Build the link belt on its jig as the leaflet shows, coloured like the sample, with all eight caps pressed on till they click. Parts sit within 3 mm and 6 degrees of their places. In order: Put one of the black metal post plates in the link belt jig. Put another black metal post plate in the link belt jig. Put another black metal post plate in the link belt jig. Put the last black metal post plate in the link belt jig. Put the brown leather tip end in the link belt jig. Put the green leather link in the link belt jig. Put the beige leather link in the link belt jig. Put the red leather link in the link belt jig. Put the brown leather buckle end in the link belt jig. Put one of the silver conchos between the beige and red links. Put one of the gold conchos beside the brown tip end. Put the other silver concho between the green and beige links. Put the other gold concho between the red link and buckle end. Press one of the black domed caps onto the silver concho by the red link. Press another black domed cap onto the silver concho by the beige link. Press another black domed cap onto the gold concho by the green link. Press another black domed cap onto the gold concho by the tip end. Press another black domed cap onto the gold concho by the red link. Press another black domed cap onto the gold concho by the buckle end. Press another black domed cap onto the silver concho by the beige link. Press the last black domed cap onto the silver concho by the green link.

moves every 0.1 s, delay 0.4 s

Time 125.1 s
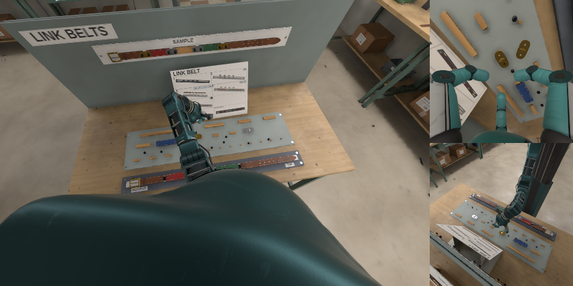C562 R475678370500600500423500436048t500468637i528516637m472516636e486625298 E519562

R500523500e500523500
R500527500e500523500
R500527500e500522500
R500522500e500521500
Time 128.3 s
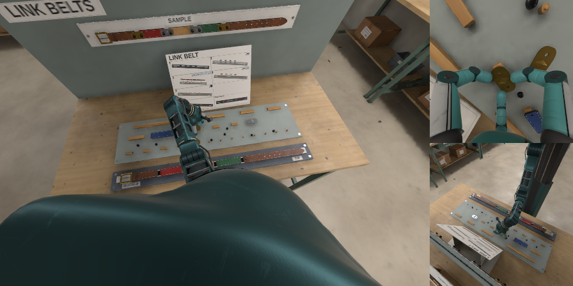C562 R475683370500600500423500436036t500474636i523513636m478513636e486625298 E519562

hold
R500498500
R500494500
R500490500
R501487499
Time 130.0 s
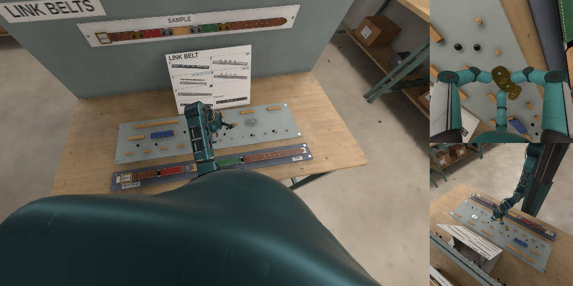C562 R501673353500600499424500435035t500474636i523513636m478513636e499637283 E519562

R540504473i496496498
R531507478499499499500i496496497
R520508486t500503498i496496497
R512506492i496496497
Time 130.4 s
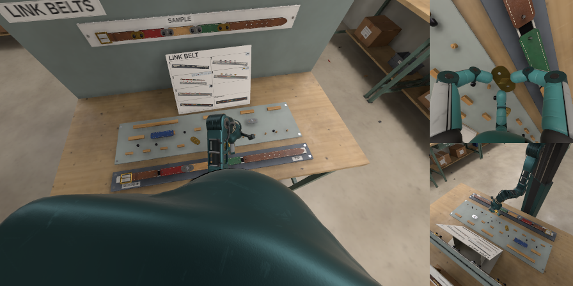C562 R521673339500600497424498435035t500474636i523513637m478513636e506642271 E519562

R505503497i496496497
R502501499i496496497m503498499
R500501500i495496497m503498499
Ri495496497m503498499
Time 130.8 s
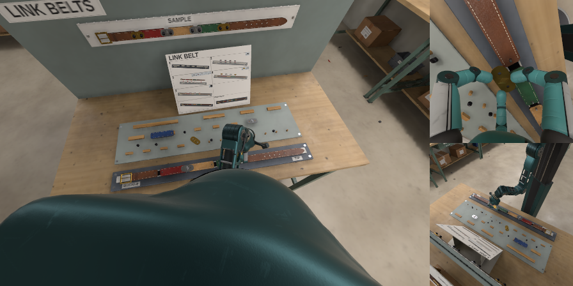C562 R532676331501600496424498435035t500474636i523513637m478513636e509644263 E519562

Ri495496497
Ri495496497
Ri495496497
Ri495496497
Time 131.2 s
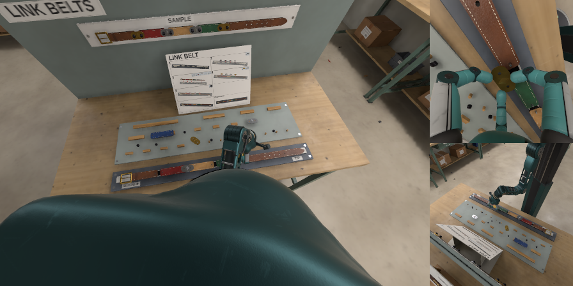C562 R533676331501600496424498435035t500474636i523513637m478513636e509644262 E519562

Rt500502499i495495497
Ri495495497
R500500499i495495497
R501500496499500499500i496495497
R502500492498500499500i496495497
R502500489497500499500i495495497
R502501489497500499500i495495497
R501501492i495495497m502498499
R500501495498499500500i495495497m502498499
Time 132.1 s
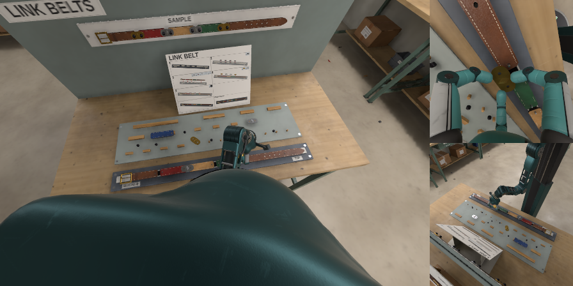C562 R533676330502600495424498435035t500474636i523513637m478513636e509644261 E519562

R500502497i495495497m502498499
R500503499i495495497m502498499
R500504500i495495497m502498499
R500504500i495495497m502498499
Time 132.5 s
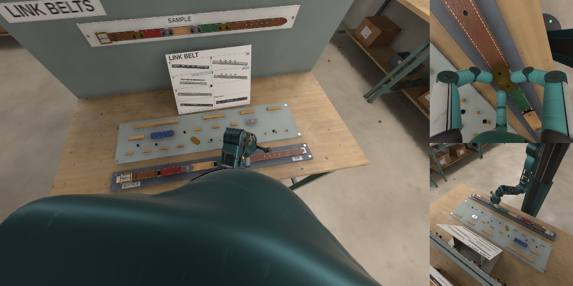C562 R534677326503600492424497435035t500474636i523513637m478513636e509644259 E519562

R500504500i495495497m502498499
R500503500i495495497m502498499
R500502500i495495497m502498499
Ri495495497m502498499
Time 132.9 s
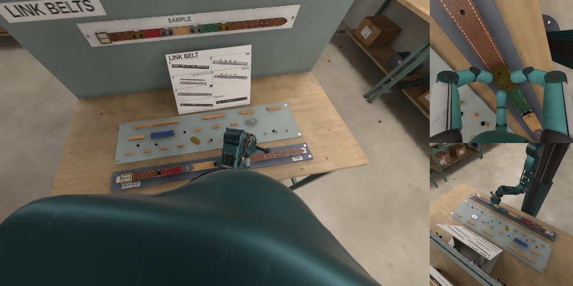C562 R534678325503600491425496434035t500474636i523513637m478513636e509644259 E519562

Ri495495497m502498499
Ri495495497m502498499
Ri497496497m502498499
Rt500501500i499499499m501499500
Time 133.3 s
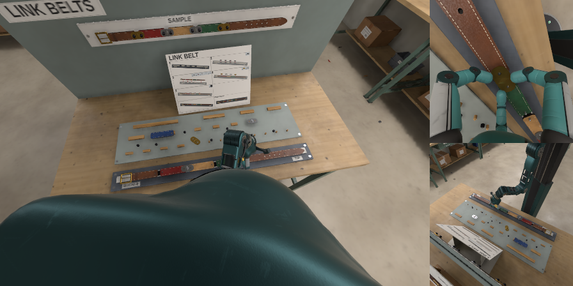C562 R534679325503600491425496434035t500474636i523513637m478513636e509644258 E519562

Rt500499500i501500500m499500500
Rt500498500i501501500m499501500
Rt500497500i502501500m498501500
Rt500497500i503502500m497502500
Rt500497500i503502500m496502500
hold
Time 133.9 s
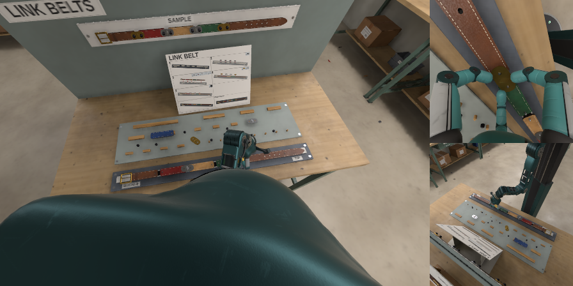C562 R534679325503600491425496434036t500474636i523514637m478513636e509644258 E519562

Rt500498500
hold
hold
R500497500
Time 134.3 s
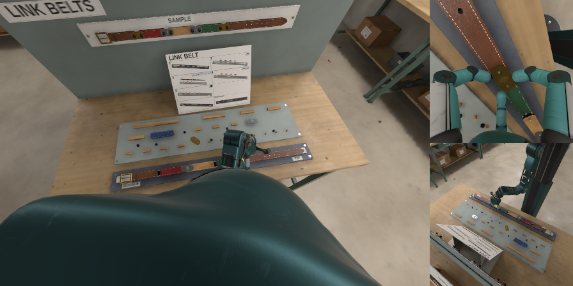C562 R534679325503600491425496434043t500470636i526515637m474515636e509644258 E519562

R500493500
R500491501
R501490502t500499500i501501500m499501500
R503490510
R507490520
R511494534501501500500
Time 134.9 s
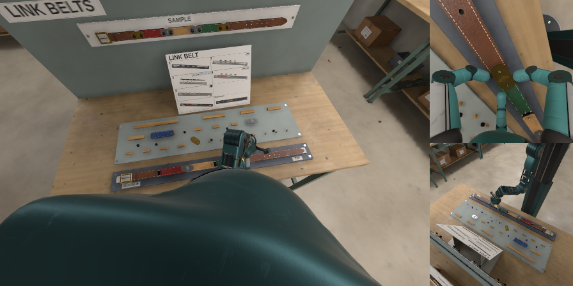C562 R534678325503600491425496434046t500469636i527516637m473516636e509644259 E519562

R514497544502501500500
R517499551503501501500
R518500553504500501500
R518500554504500501500
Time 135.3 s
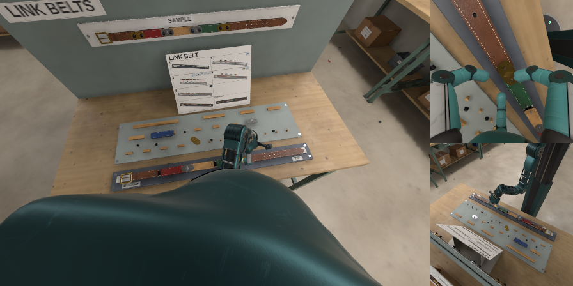C562 R535674329503600491425496434048t500468636i528516637m472516637e510643264 E519562

R517499554504501501500
R517499555505501500500
R517501553
R515506545503500500500
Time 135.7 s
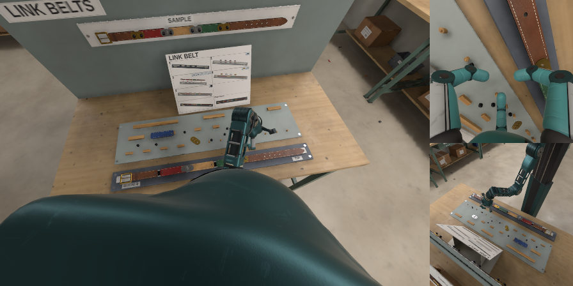C562 R541673349501600494424497435048t500468636i528516637m472516637e514638280 E519562

R512510536
R507510523
R504507513502500500500
R501504505
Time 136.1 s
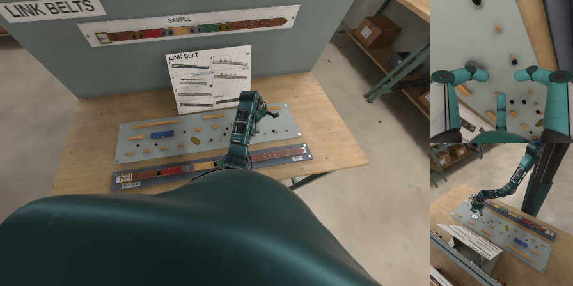C562 R548673371501600498424499435048t500468636i528516637m472516637e519627298 E519562

R501502502
hold
hold
hold
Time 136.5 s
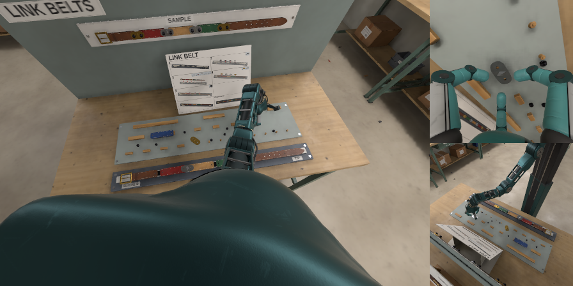C562 R552677382500600499424499435048t500468636i528516637m472516637e522619307 E519562

R499505500
R499509500
R499511500
R500511500t500502501i498499500m501499500
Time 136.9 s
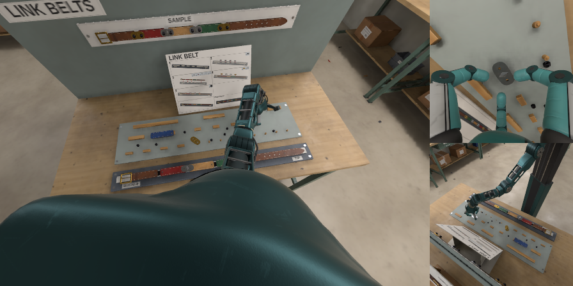C562 R552677383500600500424500435048t500468636i528516637m472516637e522618307 E519562

R500509500t500502500i497498499m503498499
R500506500i499499500m501499500
Ri498499499m502499499
R500501500i501500500m499500500
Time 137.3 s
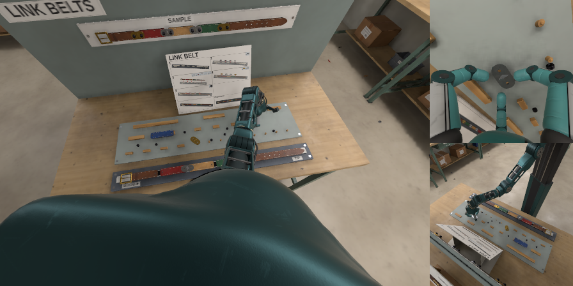C562 R552681383500600500424500435048t500468636i528516637m472516637e522618308 E519562

hold
Rt500506500i496498500m504498500
hold
hold
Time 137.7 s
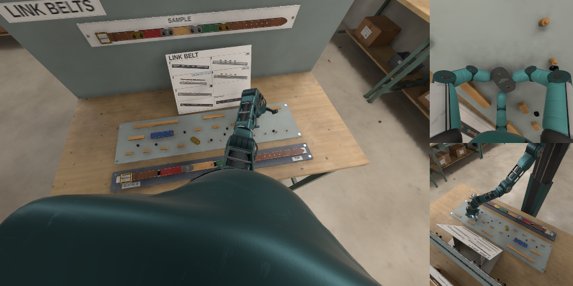C562 R552683383500600500424500435044t500470636i526515636m474515636e522618308 E519562

Rt500498500i499500500
Rt500500499i497498498m502499499
Rt500502498i495497497m503498498
hold
Rm504498498
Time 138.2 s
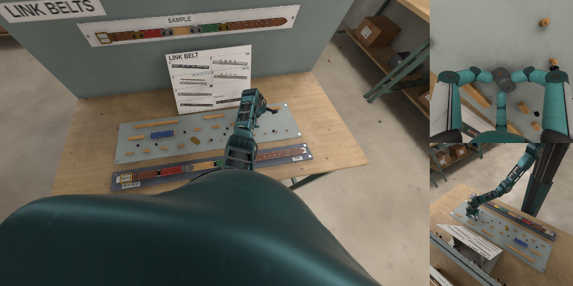C562 R552683383500600500424500435037t500474636i524514637m477513636e522618308 E519562

Ri496498499
hold
hold
Rm503498499
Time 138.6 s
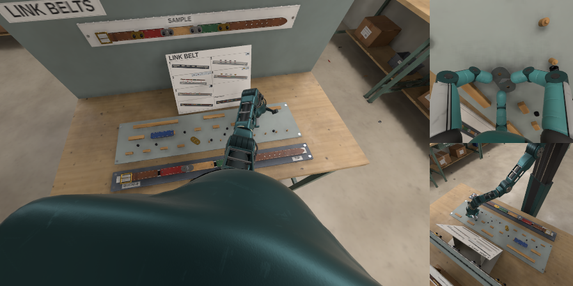C562 R552683383500600500424500435036t500474635i523513635m478513635e522618308 E519562

R500500500
R500497500
R500494500
R500490500
R500487499
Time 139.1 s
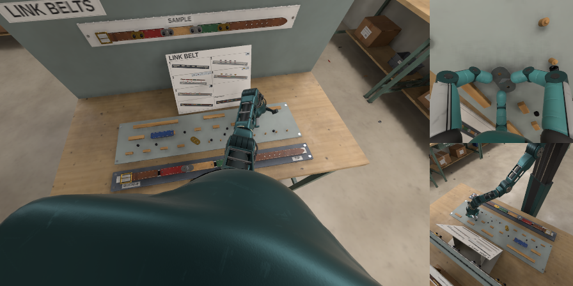C562 R552683383500600500424500435036t500474635i523513636m478513635e522618308 E519562

R497483496
R492480491
R482484480
R473491470
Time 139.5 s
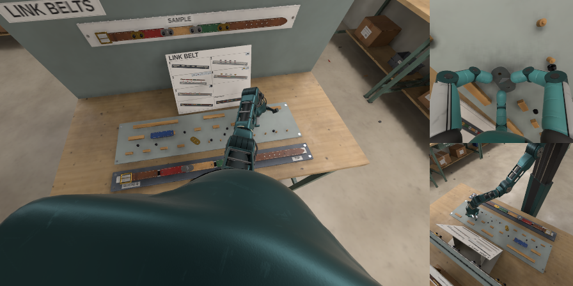C562 R552681383500600500424500435036t500474635i523513636m478513636e522618307 E519562

R466497463499500500500
R464499460498500499500
R463500459
R463501460498500500500
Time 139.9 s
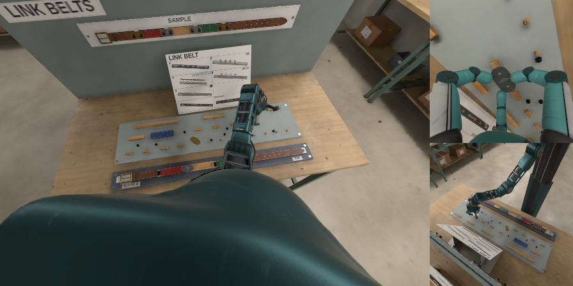C562 R548674379500600501424501436036t500474635i523513636m478513636e520623303 E519562

R464501460
R464501460498500500500
R463501459
R463501459498500500500
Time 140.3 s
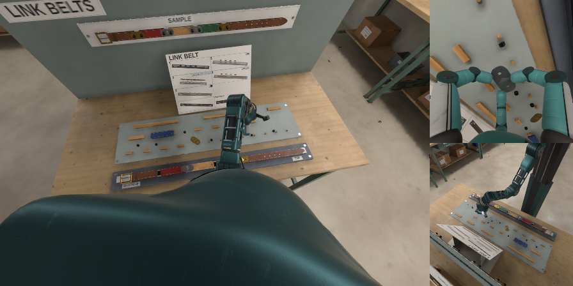C562 R535673363501600500424501435035t500474635i523513636m478513636e512634289 E519562

R463502460498500500500
R465502461
R470506466498500500500
R476509473
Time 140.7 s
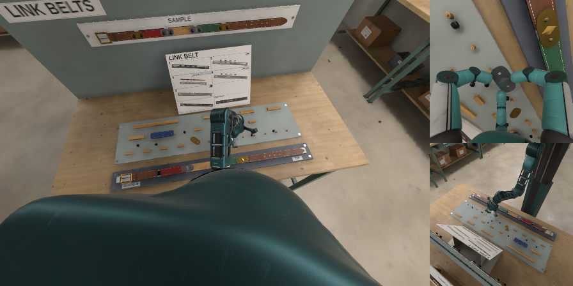C562 R520673346502600499424501435035t500474635i523513636m478513636e506640275 E519562

R484509483
R491506490
R496503496
R498501499
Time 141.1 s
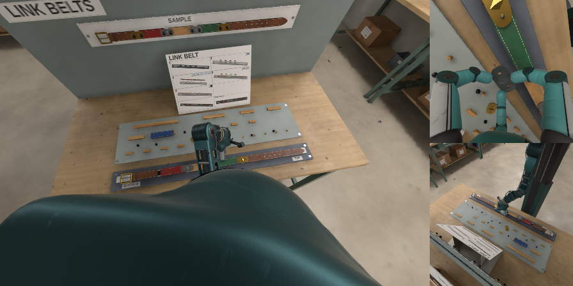C562 R506674330502600498424500435035t500474635i523513636m478513636e504644262 E519562

R499500500
hold
Rt500502500i495497497
hold
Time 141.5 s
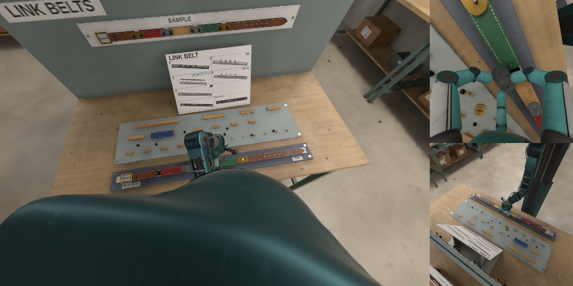C562 R501676325502600497424500435035t500474635i523513636m478513636e504644257 E519562

hold
R501500496498499500500
R501501492496498501500
R501502489496498501500
R501502489496499501500
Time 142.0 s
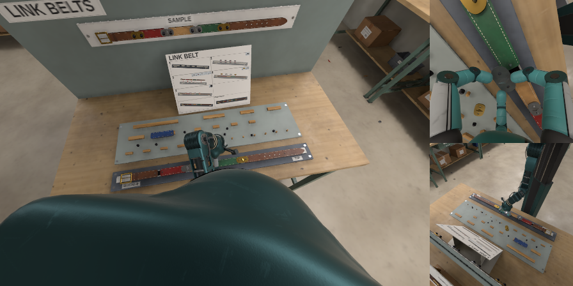C562 R501676325502600496424499435035t500474636i523513636m478513636e504644258 E519562

R501501491496499501500
R501501495
R501502498
R500504499
